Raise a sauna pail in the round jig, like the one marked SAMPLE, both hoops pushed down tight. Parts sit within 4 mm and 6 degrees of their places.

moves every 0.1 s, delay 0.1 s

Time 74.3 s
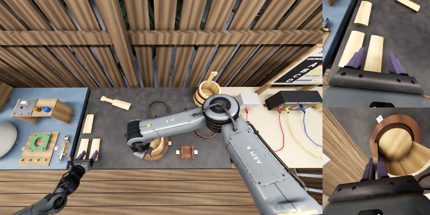C565 R478688267497600493539507592012e546590285 L390714269498568573600500503067e363601194 E500566

R503509500500497500500 L500519507
R501509500 L500514506e509515496
R500507500500499501500 L500510504e506510496
R500505500 L499507502
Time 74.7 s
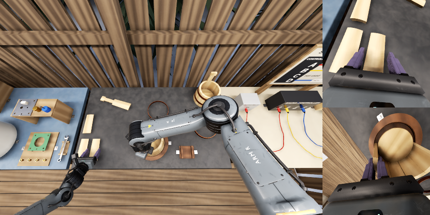C565 R480692267498600493535507594012e546592285 L390722272498568573600500503067e367609192 E500566

R501503500500500500519 L500504501501500500460
L500502500500500500460
R500500500 L500501500500500500460
hold
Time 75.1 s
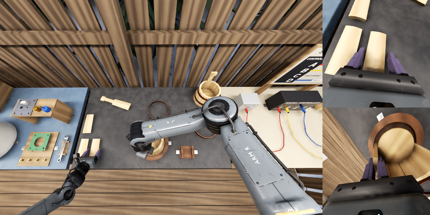C565 R480693267497600493534508594012e547592285 L390724273498568573600500503067e369611192 E500566

L500500500500500500460
L500500500500500500490
L500499500500500500490
R500497500 L500495500500500500490
